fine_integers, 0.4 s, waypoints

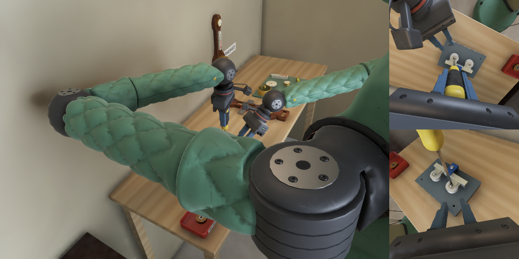R 637 -135 71, 19 64 -74, 96 -28 0, 30. L 656 -73 195, 0 0 -100, -55 84 0, 29. Camera -56 457 848, 69 -38 -61, -55 -83 -10
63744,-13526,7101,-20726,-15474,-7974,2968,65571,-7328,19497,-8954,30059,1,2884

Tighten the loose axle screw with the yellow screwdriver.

63737,-13517,7101,-20721,-15473,-7976,2968,65614,-7377,19431,-20682,23585,-55,0
